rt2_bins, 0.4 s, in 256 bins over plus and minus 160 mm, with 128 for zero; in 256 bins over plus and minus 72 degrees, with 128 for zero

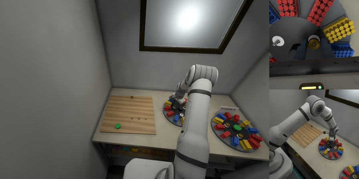R 646 -146 54, 1 0 -100, 82 57 1, 34. Base. Camera 7 158 807, 73 8 -67, 10 -99 0

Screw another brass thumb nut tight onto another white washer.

0 128 128 128 128 128 139 210 128 128 128
